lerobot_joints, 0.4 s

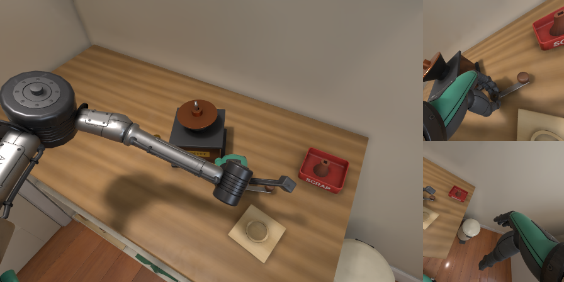R joints 104 57 -57 124 -102 103 -119, 441 -170 1130, 0 0 -100, 100 0 0, 96, tips 15 -12 123, 21 106 124, 4 106 125, -13 107 122, -28 104 102. L joints 109 43 -117 108 53 -81 113, 538 201 841, 0 1 -100, -77 -64 -1, 17, tips 15 -31 124, 24 -63 125, 6 -64 125, -10 -41 59, -21 -40 54. Torso joints 216. Base. Camera 270 3 1429, 43 46 -78, 70 -71 -3
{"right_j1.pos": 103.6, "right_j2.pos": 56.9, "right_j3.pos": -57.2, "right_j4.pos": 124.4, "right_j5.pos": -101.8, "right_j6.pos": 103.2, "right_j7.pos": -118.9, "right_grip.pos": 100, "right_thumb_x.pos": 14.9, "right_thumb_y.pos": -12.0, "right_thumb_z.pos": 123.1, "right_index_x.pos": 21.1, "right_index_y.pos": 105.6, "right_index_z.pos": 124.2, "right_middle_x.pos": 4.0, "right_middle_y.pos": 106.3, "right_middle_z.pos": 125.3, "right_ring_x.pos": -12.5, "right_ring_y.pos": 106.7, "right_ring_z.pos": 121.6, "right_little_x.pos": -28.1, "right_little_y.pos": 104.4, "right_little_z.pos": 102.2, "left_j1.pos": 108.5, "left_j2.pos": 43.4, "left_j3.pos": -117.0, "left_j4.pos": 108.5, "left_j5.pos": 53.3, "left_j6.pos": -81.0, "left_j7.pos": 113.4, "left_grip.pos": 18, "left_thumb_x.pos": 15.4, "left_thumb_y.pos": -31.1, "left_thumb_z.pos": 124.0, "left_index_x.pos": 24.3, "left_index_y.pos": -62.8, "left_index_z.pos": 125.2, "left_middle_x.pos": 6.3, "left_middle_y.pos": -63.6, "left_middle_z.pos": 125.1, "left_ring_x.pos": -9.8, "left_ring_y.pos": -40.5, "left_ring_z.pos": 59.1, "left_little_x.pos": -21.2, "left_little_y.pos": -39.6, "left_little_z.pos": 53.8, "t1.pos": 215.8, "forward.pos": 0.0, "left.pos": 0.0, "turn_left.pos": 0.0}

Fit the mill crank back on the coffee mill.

{"right_j1.pos": 103.6, "right_j2.pos": 56.9, "right_j3.pos": -57.2, "right_j4.pos": 124.4, "right_j5.pos": -101.8, "right_j6.pos": 103.3, "right_j7.pos": -118.8, "right_grip.pos": 100, "right_thumb_x.pos": 14.9, "right_thumb_y.pos": -12.0, "right_thumb_z.pos": 123.1, "right_index_x.pos": 21.1, "right_index_y.pos": 105.6, "right_index_z.pos": 124.3, "right_middle_x.pos": 3.9, "right_middle_y.pos": 106.3, "right_middle_z.pos": 125.3, "right_ring_x.pos": -12.6, "right_ring_y.pos": 106.7, "right_ring_z.pos": 121.6, "right_little_x.pos": -28.2, "right_little_y.pos": 104.3, "right_little_z.pos": 102.2, "left_j1.pos": 114.6, "left_j2.pos": 48.1, "left_j3.pos": -113.0, "left_j4.pos": 111.1, "left_j5.pos": 58.9, "left_j6.pos": -84.7, "left_j7.pos": 106.6, "left_grip.pos": 3, "left_thumb_x.pos": 18.4, "left_thumb_y.pos": -59.4, "left_thumb_z.pos": 112.8, "left_index_x.pos": 21.7, "left_index_y.pos": -48.3, "left_index_z.pos": 120.2, "left_middle_x.pos": 5.6, "left_middle_y.pos": -48.5, "left_middle_z.pos": 118.1, "left_ring_x.pos": -9.8, "left_ring_y.pos": -41.9, "left_ring_z.pos": 56.4, "left_little_x.pos": -21.5, "left_little_y.pos": -41.5, "left_little_z.pos": 50.8, "t1.pos": 215.6, "forward.pos": 0.1, "left.pos": 0.1, "turn_left.pos": 0.0}
